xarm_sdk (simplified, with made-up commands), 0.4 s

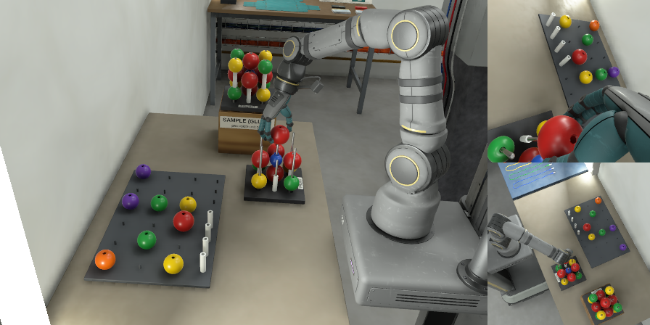R 337 -227 199, -27 -16 -95, 82 48 -31, 45, tips 12 10 104, 18 68 106, 3 68 105. Base. Camera 396 811 747, 3 -85 -53, -100 -6 4
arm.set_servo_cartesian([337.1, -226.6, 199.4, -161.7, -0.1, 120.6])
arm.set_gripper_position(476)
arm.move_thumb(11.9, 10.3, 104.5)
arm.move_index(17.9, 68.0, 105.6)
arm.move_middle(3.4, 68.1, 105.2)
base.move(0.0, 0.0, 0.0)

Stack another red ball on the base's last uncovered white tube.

arm.set_servo_cartesian([337.0, -226.4, 173.6, -161.7, -0.1, 120.6])
arm.set_gripper_position(318)
arm.move_thumb(12.1, 26.6, 102.4)
arm.move_index(17.4, 58.7, 104.7)
arm.move_middle(3.2, 60.3, 104.0)
base.move(0.0, 0.1, 0.0)
